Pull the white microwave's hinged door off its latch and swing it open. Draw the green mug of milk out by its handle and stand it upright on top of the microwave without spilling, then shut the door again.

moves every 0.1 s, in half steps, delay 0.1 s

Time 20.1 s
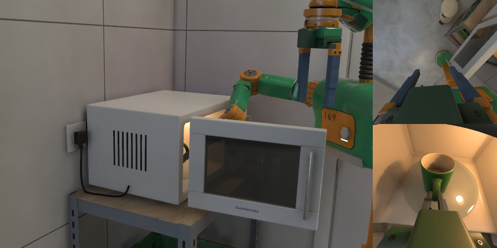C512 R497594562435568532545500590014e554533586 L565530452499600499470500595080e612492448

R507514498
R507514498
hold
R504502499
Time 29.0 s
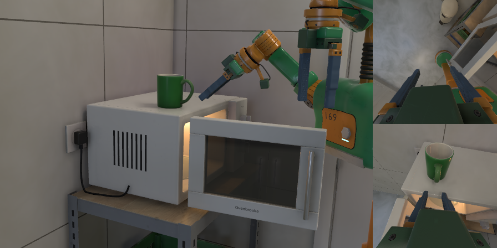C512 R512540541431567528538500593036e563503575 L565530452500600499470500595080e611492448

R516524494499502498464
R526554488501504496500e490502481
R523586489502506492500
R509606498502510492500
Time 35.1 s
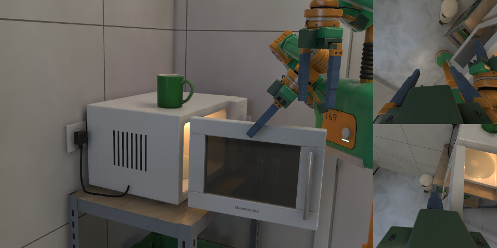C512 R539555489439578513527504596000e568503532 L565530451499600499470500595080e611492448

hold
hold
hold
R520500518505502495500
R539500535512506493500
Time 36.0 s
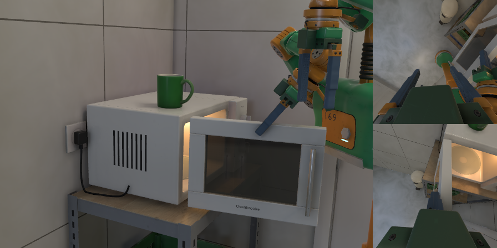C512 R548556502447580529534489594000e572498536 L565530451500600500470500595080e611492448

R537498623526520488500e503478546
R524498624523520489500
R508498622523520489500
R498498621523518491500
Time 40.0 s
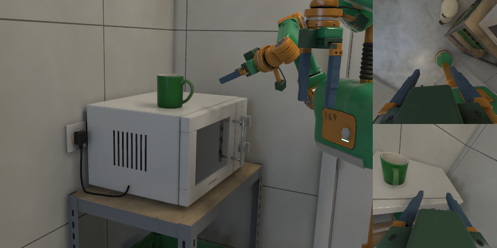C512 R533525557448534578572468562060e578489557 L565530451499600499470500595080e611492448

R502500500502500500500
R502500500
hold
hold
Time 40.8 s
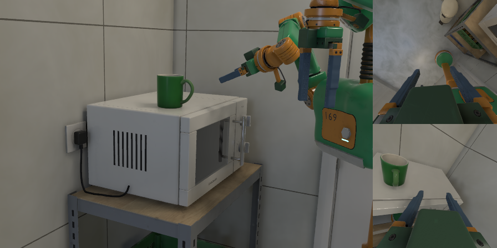C512 R533525557448534578572468562060e578489557 L565530451499600499470500595080e611492448

R502500500
hold
hold
hold
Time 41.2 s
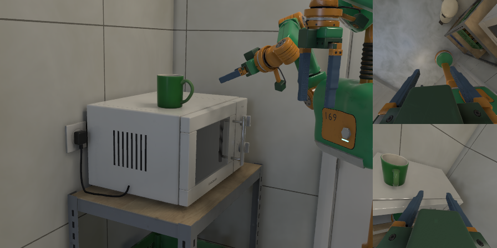C512 R532525557448534578572468562060e578489557 L565530451499600499470500595080e611492448

hold
hold
hold
hold
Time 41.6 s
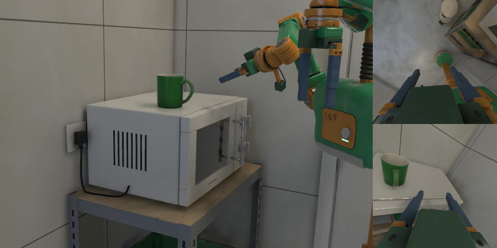C512 R532525557448534578572468562060e578489557 L565530451499600499470500595080e611492448

done
